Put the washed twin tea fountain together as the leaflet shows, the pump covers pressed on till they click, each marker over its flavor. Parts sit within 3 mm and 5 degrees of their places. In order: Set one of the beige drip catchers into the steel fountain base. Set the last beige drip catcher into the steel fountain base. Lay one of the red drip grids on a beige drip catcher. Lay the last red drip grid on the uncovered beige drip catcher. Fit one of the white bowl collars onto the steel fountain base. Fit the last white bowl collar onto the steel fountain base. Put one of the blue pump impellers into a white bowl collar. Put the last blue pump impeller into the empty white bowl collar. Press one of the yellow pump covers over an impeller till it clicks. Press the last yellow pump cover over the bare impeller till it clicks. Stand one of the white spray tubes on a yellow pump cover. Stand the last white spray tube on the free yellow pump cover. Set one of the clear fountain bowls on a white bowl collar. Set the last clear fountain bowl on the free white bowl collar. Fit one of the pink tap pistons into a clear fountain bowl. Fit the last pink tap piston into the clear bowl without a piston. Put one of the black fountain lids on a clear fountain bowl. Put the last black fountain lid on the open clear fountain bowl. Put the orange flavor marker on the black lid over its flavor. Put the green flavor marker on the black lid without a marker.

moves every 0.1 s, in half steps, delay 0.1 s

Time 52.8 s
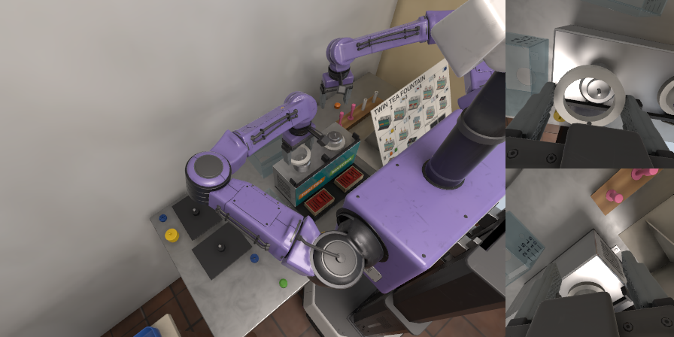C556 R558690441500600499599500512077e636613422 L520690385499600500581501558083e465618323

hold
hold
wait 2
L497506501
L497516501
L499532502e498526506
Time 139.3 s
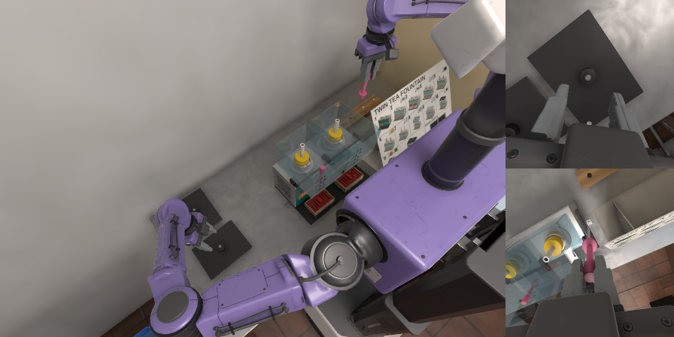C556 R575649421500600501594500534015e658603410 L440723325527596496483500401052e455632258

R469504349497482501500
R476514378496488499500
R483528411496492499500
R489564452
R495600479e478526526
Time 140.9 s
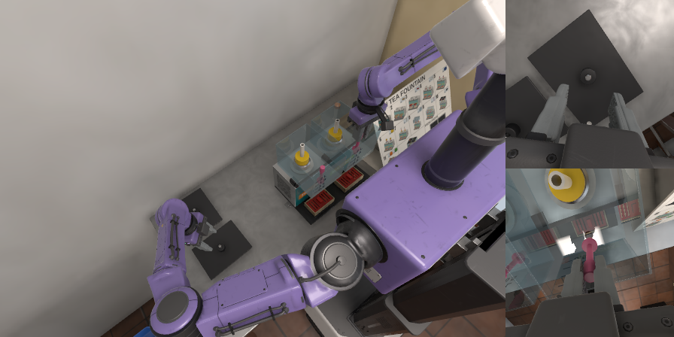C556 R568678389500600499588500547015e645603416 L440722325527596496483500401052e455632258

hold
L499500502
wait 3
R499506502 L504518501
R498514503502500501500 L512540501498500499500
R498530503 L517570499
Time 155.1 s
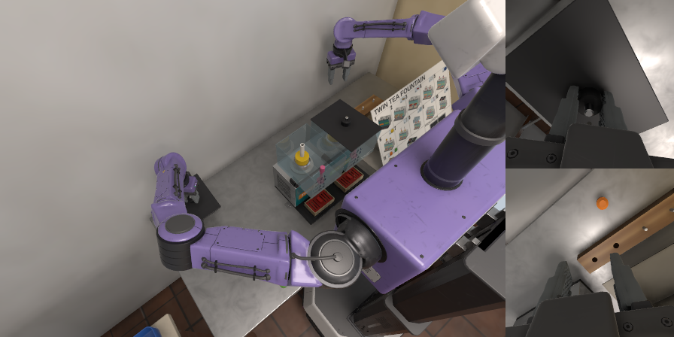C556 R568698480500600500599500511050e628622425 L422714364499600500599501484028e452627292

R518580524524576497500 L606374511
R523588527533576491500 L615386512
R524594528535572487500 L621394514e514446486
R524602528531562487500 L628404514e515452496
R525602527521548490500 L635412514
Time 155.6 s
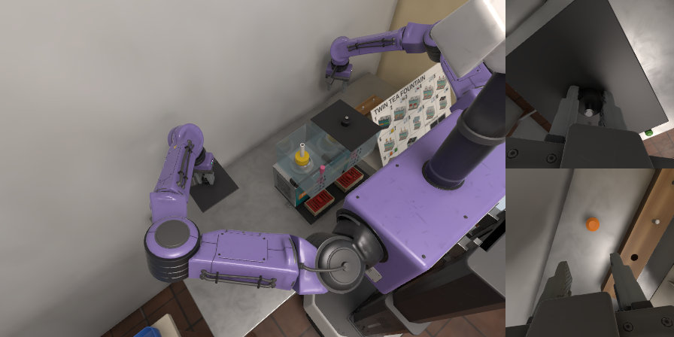C556 R572716486508599514590499457050e622626426 L444688366499600500599501484028e454613285

R522586522513532494500 L643422517498498499500
R516560516507518497500 L647430517
R507532507 L652440518e530444537
L655448517e534446547
L656458518e540448556
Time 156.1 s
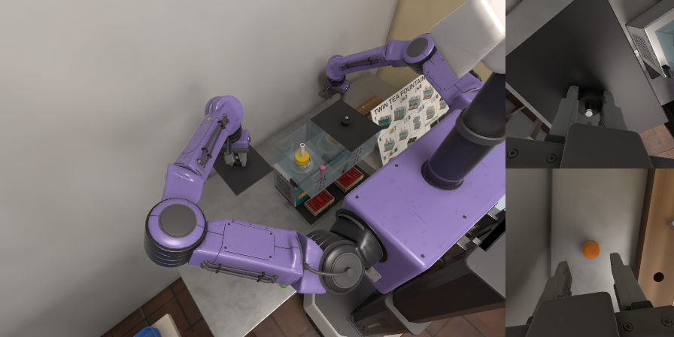C556 R575732490517596521577500437050e614635425 L471672369499600500599501485028e459600289

L658466519e548446566
L660480523e556450574
R502500501 L659490525e562456580
L646502526e564466581
L627508523e559478573
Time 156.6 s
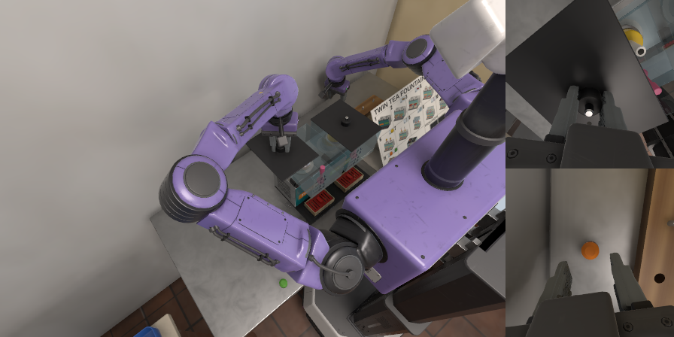C556 R576733490518596521577500436050e613635425 L508664374499600499599501485028e470589303

L591510518e544488556
L562510512
L532506507
hold
hold
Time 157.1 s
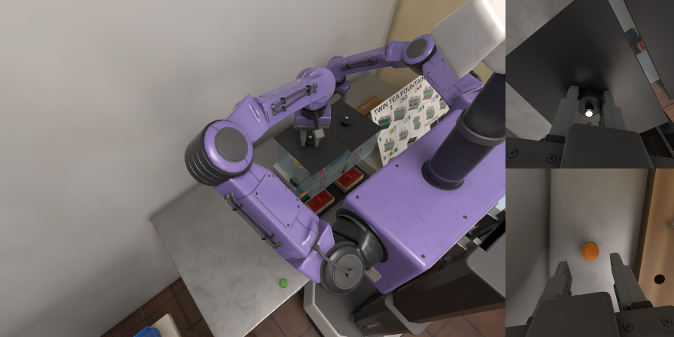C556 R576733490517596521577500436050e614635425 L528666378499600499599501485028e479586315

hold
R505520503 L500508500499498497500
R509542508 L500516500501498496500
R513562513e484558492 L500522500500498493500
R512564515e481564489 L500522500500500493500
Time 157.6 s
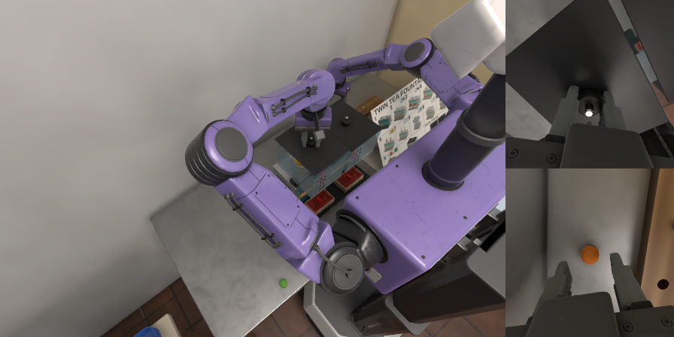C556 R576736491517596521577500436050e613638425 L528668378501600499599499486028e479587316

R508552513e482556488 L500520500
R504536508 L500514500
R504518505 L496508499
R502508501502500501473 L493504500
L494506498499500504500
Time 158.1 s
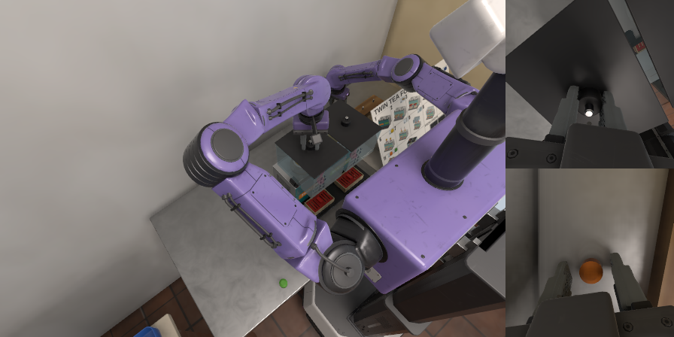C556 R578746493518596521577500436050e609649423 L528672379504600499599496486028e477589316

R500500500 L498510499500500507500
L503514499502500508500
L504512501
hold
L500502500500500500500
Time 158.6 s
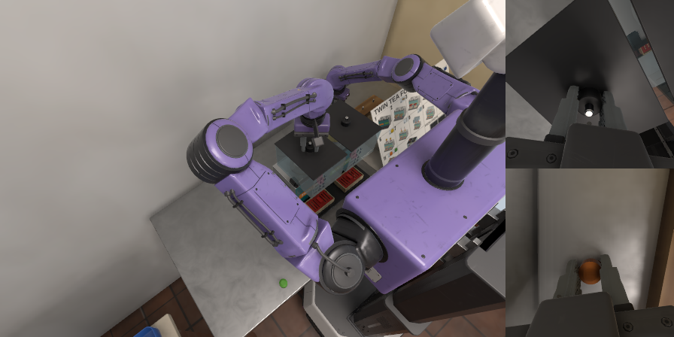C556 R578747493517596522577500436027e609649423 L527674379500600500599500486028e478588318

hold
hold
hold
R501480498 L501500498500500500510
R499456497 L501500498500500500508
R494412494
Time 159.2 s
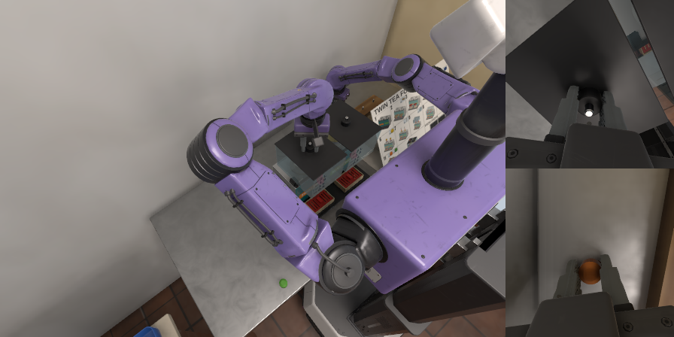C556 R578746493517596522577500436027e609648423 L527674379500600500599500486039e479588318

R490380483e544402517
R476356467498500499500e545388508
R464350449498496499500e543390500 L500496500500500500511
R452354432498492499500e534394492 L500480500
R444362419498486499500e532404485 L498458499
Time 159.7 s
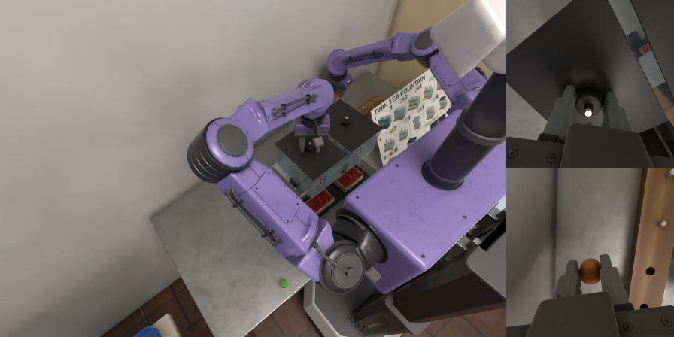C556 R575722489517596522578501437027e618627426 L528674379500600499599500486036e479588318

R438374406498478499500e525414481 L495430497500498500500e499480473
R435382396498470499500e520422477 L487416491497496501508e498476463
R433390388498460499500e518430476 L462426477497492501500e486482449
R432396382498450499500e516438477 L437454460494488501500e473490436
R431404377498440499500e516446477 L410498437490478501500e456506425
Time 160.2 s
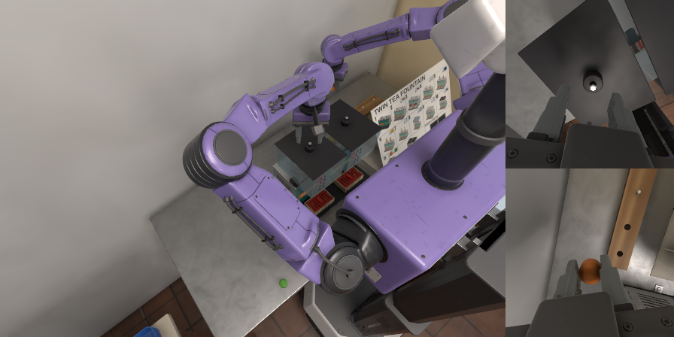C556 R563696471513596524586501449027e624608422 L526662378500600499599500487050e478584312

R430410371499432497500e511452476 L393536419486468500500e450518421
R430416367499426497500e507458478 L393570404478454500500e449528425
R432422361498424499500e503464481 L405590398473442497500e454532436
R437430357498426499500e495468482 L422604394470430494500e457538445
R441436352498430499500e486468481 L437612393470426492500e459544446
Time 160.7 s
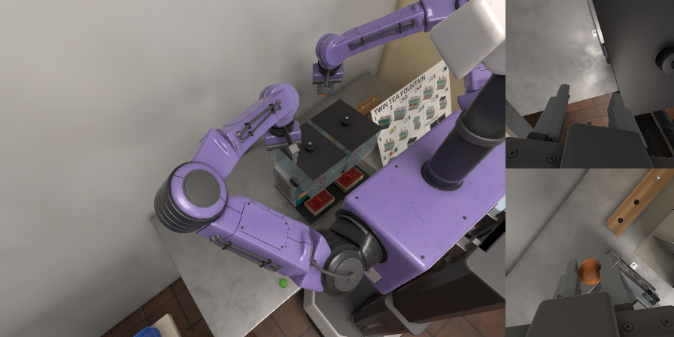C556 R546674440500596528600500500027e627598417 L504668360503599488599499515050e468588295

R444444347498436499500e475468481 L450616392471426490500e459552443
R444450342498442499500e462466477 L461620390475430488500e460560437
R448460340498454499500e451464472 L471620389481440489500e463566429
R452468338497464501500e439462466 L481620388485450490500e469572421
R460482348497474501500e436464462 L489618387488464492500e475576418
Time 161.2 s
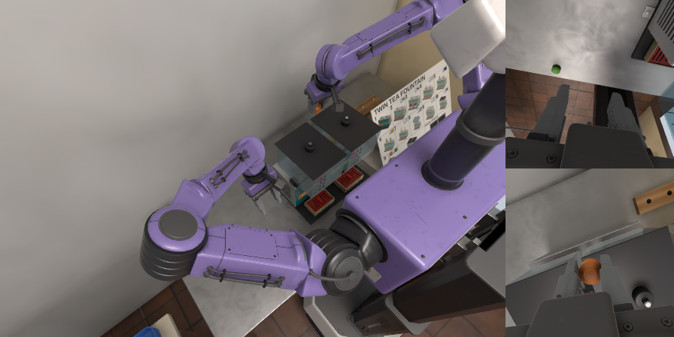C556 R534662408488596525589499545027e621590412 L493694337522594474577499564050e459600281

R468490365497480501500e436468462 L498618385493474493500e482578416
R476500400500486500500e448478470 L503616384e492576415
R482502433 L509612386498494499500e501572416
R492504466 L515600392e508562431
L517586406e510546446
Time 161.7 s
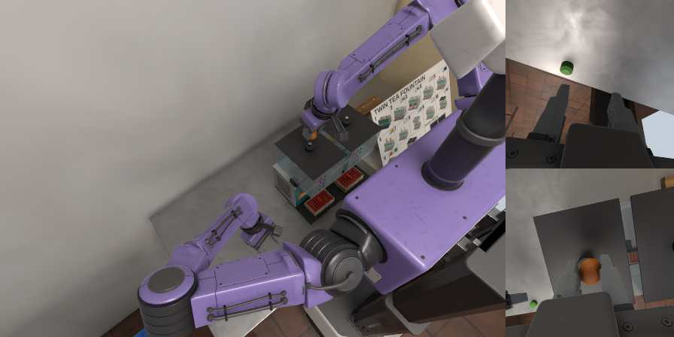C556 R527660381484596523582499558027e608584404 L492720311532591474564499577050e455617263

R501500498497500501500 L514560430e508522467
R502500501 L511540452e504508483
L505518474e503502492
L502508489e500500500
hold
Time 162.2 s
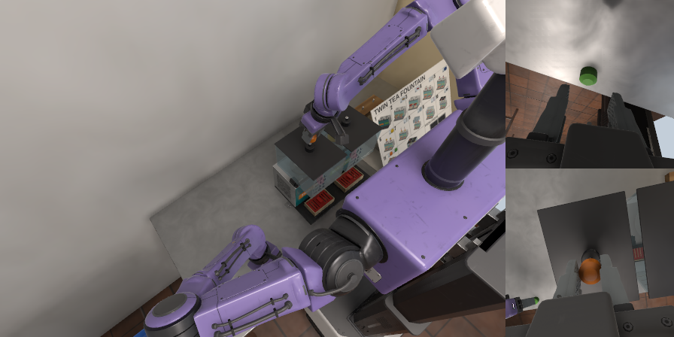C556 R527660379484596522582500558027e608584404 L495733297532591474564500577050e457623255

hold
hold
R499510502
R496520502
R496534502
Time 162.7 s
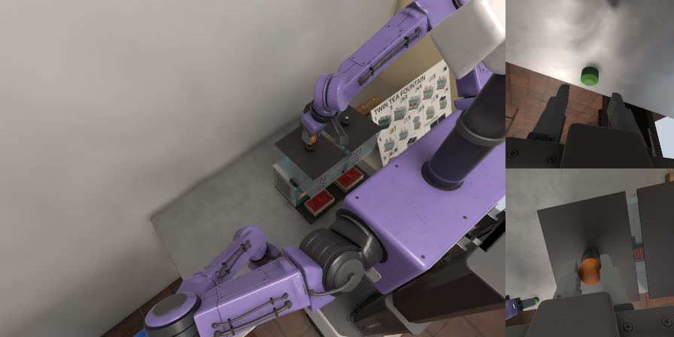C556 R527661379484596522582500558027e607584404 L495733296531591474564500577050e457623255

R499540502
R500538500
R502528501
hold
hold
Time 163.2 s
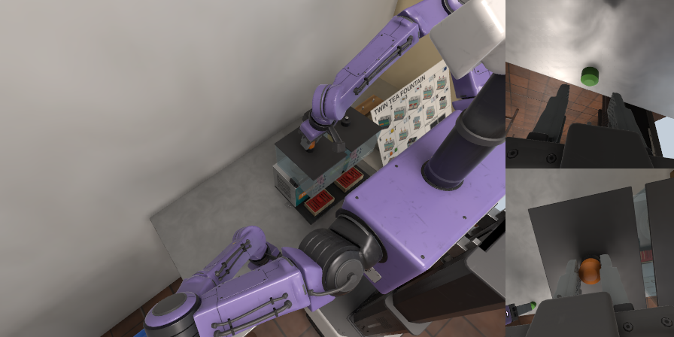C556 R526668380484596522582500558027e605586405 L495733296531591474564500577050e457623255

hold
R500500500500500500510 L486506503
R500500500500500500508 L471516507500502500500
L451526513502510501500e502544482
Re499504504 L442532511502516501500e503550485
L459522507501522503500e497532498
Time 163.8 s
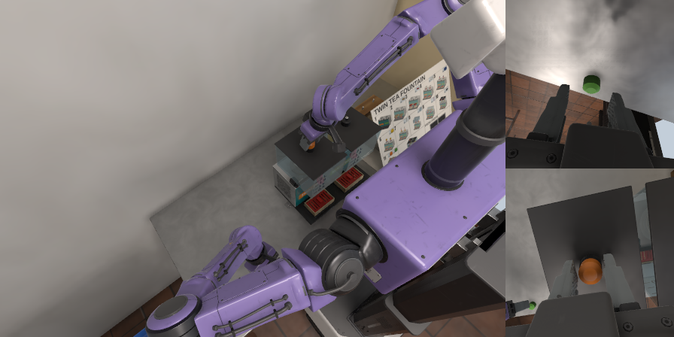C556 R527668380484596522582500558035e604586405 L491735297531591474565500576050e457627254

R500498500500500500511 L490506501501526503500e494508513
R503480495 L531486494500528500500
R511462495 L556472492500528500500
R527444503 L557472490498520499500
R547438524500500500524e571490509 L546478492500512500500
